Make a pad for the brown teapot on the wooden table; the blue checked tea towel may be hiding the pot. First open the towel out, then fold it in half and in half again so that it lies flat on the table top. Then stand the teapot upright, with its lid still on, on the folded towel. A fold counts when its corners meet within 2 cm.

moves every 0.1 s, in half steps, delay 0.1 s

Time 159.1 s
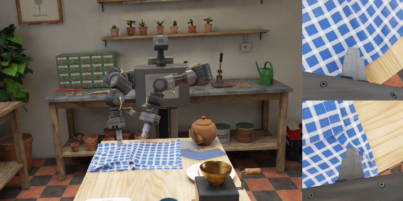C515 R456643588509595471485472405000e440576672 L482653640465586461431504572000e565576670

R568498600501508470500 L601490437493500486500
R578506600503508471500 L594494421489500489500
R591522590506508474500 L579504400484500491500
R597532582507510477500 L561514386478498496500
R601542571509508478500e499532493 L542520379473498498500
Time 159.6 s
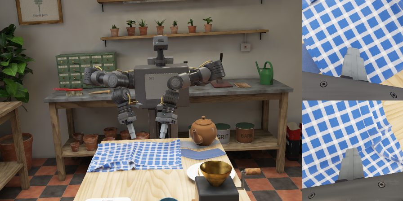C515 R474644613529591470473478406000e412578677 L507652621474585455433518572000e582576669

R602546562510508480500e516534487 L528522377470498499500
R606548558509508482500e529542481 L522524375468498500500e492538493
R607548556509508484500 L519524376468498500500e484544491
R585556545507506488500 L518520391471498501500
R560570533506504491500 L512518412476498501500
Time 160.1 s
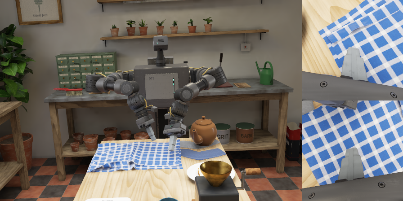C515 R499655628540588474464489408000e418588673 L515657591476572435432535564000e580586667

R530564516502502494500 L505522444484498502500
R510542506 L499532471491500501500
R499518502 L496534490
L496526499
R497508501 L500516500
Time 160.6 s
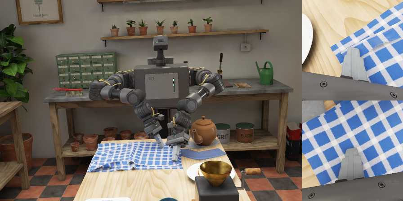C515 R505665631542587475462492408000e420594672 L516663581476566429431541560000e578592667

hold
L499510491
L499510482
L498510467
R498508499 L499510454
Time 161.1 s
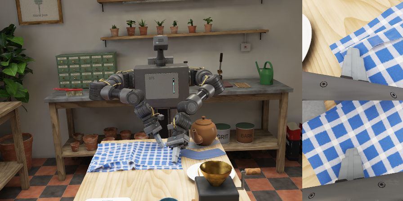C515 R505665631543587474462491408000e419594672 L516664580476565428431541560000e577594667

L500510446
L499510444
L500506442
L500500442
L501474460512500498500
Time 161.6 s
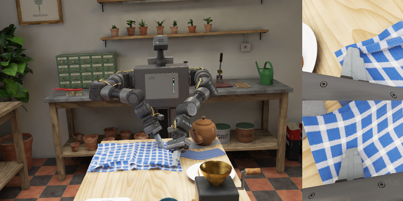C515 R505665631543587474462491408000e420595672 L516664569476566429432540561000e567599667

L499442491526504500500e411484518
L503418531536504497500e445440513
L510422562540502492500e476422506
L513430581541500489500e486418509
L515438586542500487500
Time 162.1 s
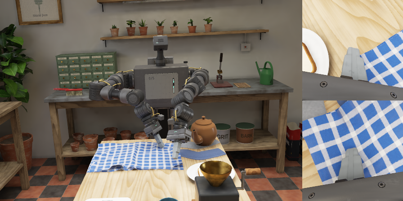C515 R505665631543587474462492408000e420594672 L516651569476579444434529569000e552593669

L514446579538500487500
L511460563530500489500
L509478538518500492500
hold
hold
